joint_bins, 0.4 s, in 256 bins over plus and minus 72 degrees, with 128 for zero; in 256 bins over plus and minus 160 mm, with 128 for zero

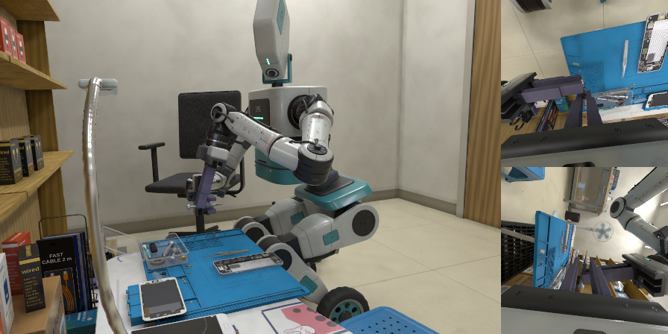R joints 31 5 -58 82 -69 34 7, 395 249 100, 0 100 0, -4 0 100, 25. L joints 46 55 -38 129 63 -105 54, 428 260 111, 31 -1 -95, 1 100 0, 9. Torso joints 20. Camera 631 1286 373, -32 -93 -16, -94 33 -3

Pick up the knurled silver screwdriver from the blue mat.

129 126 127 126 128 127 129 0 128 128 128 128 128 128 128 0 128
